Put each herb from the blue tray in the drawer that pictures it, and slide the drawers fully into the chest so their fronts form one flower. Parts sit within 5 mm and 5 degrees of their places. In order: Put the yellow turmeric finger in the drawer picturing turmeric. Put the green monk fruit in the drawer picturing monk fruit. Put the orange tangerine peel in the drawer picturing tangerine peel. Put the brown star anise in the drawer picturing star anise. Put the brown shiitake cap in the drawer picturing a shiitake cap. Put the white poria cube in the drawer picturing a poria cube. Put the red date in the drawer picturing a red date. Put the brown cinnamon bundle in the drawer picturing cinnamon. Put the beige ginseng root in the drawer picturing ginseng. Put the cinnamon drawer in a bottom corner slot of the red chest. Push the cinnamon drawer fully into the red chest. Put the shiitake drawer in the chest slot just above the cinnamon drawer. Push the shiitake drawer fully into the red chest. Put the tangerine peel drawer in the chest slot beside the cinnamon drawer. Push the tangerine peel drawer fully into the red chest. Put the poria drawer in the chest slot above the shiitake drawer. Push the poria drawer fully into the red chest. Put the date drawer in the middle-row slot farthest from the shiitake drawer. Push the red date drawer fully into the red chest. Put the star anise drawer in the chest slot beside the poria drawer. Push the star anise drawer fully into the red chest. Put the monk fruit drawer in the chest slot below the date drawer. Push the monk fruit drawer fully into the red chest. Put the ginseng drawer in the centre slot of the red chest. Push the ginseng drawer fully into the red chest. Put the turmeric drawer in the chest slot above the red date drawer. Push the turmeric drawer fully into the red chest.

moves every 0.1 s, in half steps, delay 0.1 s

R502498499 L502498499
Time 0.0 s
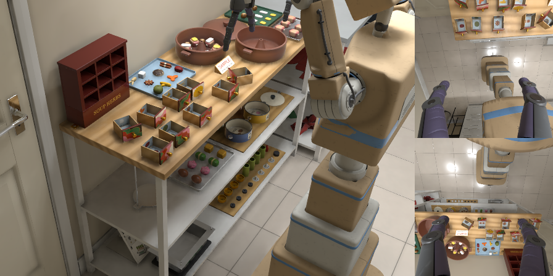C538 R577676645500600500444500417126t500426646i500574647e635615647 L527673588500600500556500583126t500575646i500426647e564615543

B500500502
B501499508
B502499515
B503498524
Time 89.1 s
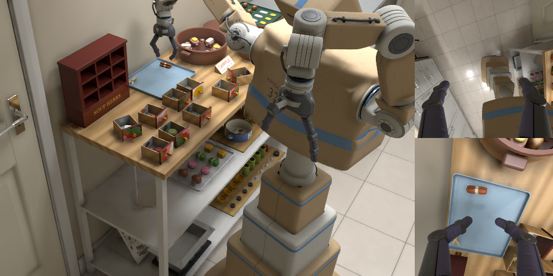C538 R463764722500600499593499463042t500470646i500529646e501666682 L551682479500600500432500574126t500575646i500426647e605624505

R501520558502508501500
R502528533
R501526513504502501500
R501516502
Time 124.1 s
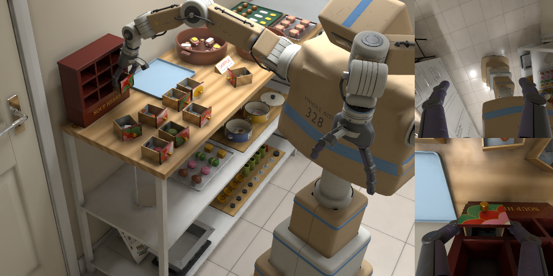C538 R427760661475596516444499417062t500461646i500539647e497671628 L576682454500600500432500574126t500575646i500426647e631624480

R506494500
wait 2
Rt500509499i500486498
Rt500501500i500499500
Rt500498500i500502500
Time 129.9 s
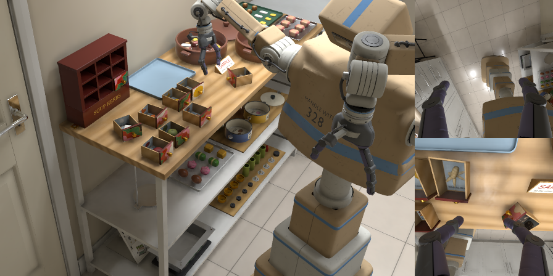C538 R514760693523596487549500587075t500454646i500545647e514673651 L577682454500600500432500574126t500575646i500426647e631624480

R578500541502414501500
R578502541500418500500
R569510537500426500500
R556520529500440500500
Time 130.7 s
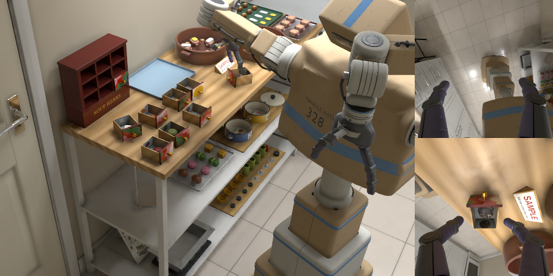C538 R537766706524597509463500593075t500454646i500546647e509682649 L577682454500600500432500574126t500575646i500426647e631624480

hold
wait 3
R502498501
hold
R502498499
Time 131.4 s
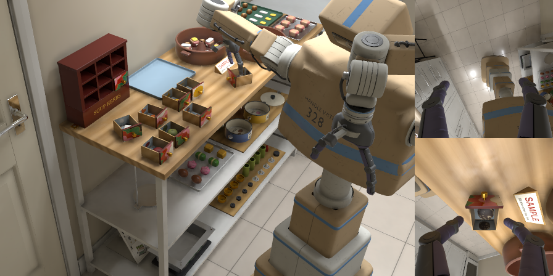C538 R537767706524597509462500593075t500454646i500546647e509682649 L577682454500600500432500574126t500575646i500426647e631624480

R502498499
hold
R501504498500498500500
R499516498502494501500
R499528498502492501500
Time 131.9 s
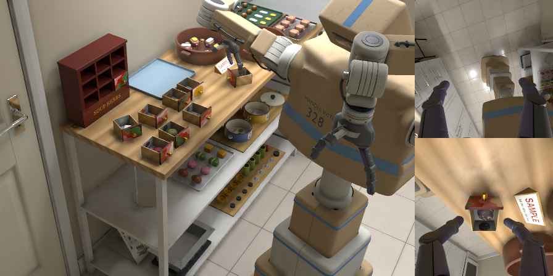C538 R536768706524597510461500592075t500454646i500546647e509682649 L577682454500600500432500574126t500575646i500426647e631624480

R501540498500492500500
R502542499
R502536499
R502522499
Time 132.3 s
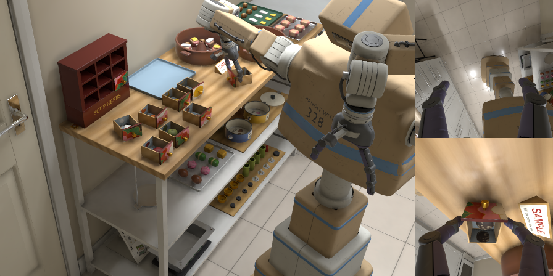C538 R536776706523597511457500590075t500454646i500546647e509684649 L576682454500600500432500574126t500575646i500426647e631624480

hold
R502500499
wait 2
Rt500512500i500488500
hold
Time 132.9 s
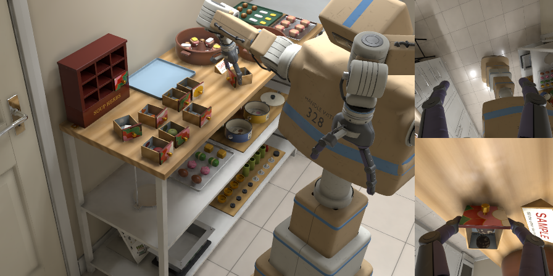C538 R536779705523597511457500590075t500454646i500546647e509685649 L577682454500600500432500574126t500575646i500426647e631624480

Rt500511500i500489500
Rt500502499i500495499
Rt500508498i500484497
Rt500514497i500475495
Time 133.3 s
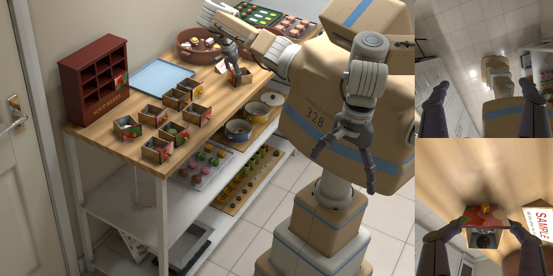C538 R536779705523597511457500590064t500460646i500541647e509685649 L577682454500600500432500574126t500575646i500426647e631624480

R502494501t500516497
R502490501t500519496i500473494
R502480501
R504470499t500519497
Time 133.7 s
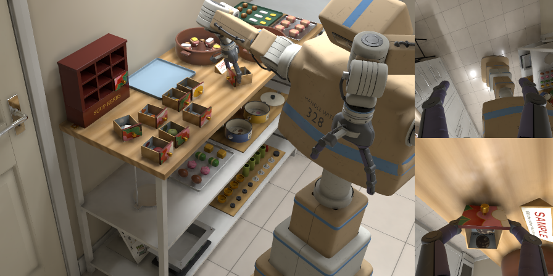C538 R536778706523597511457500590062t500461646i500539647e509685649 L576682454500600500432500574126t500575646i500426647e631624480

R504452499
R502432499
R495424495500510500500
R485432488501524498500
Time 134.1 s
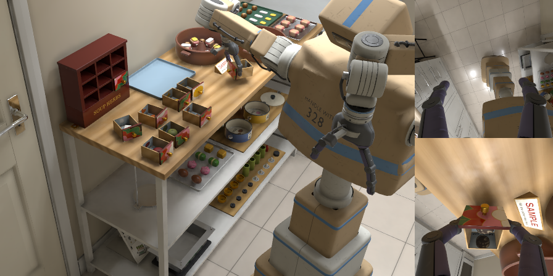C538 R536767705523597511458500591062t500461646i500539647e508682648 L577682454500600500432500574126t500575646i500426647e631624480

R471452478501544498500
R456468470501564498500
R447482464501578498500
R442486460501582498500
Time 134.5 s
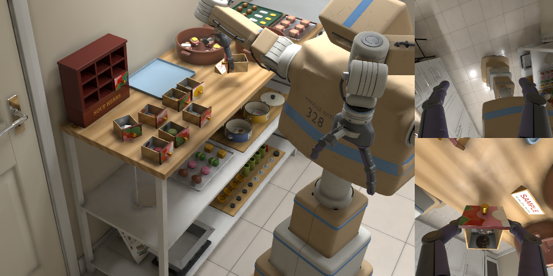C538 R528758700527596503492499600062t500461646i500539647e507676645 L576682454500600500432500574126t500575646i500426647e631624480

R445488459498582499500
R445488459498584499500e539466525
R447490459498584499500
R445488459498584499500
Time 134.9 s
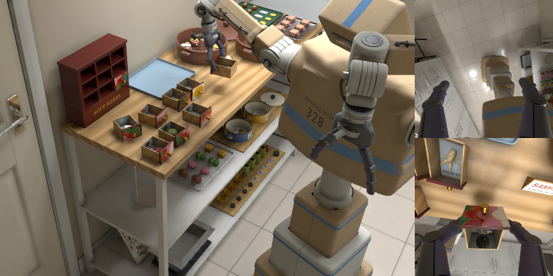C538 R516757692525596486548500588062t500461646i500539647e513670649 L577682454500600500432500574126t500575646i500426647e631624480

R443488458498584499500
R443488458498584499500
R445488457498584499500
R445488457498586499500
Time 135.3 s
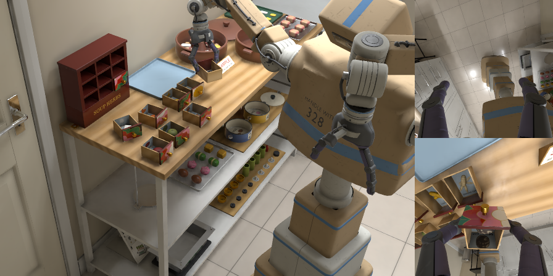C538 R504755683514595473589500545062t500461646i500539647e520665652 L576682454500600500432500574126t500575646i500426647e631624480

R447488457498584499500
R447488457498582501500
R445488457498584501500
R445488457498584501500
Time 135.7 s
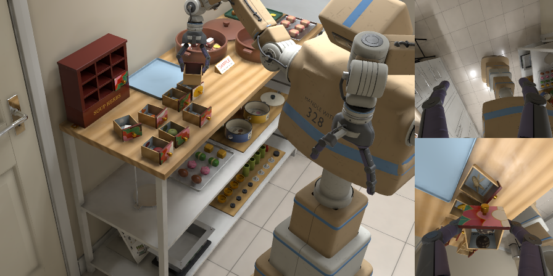C538 R491753675496595469599500488062t500461646i500539647e523658651 L576682454500600500432500574126t500575646i500426647e631624480

R446488455498584501500
R446486455497584503500
R446486455497586503500
R444486454497586503500
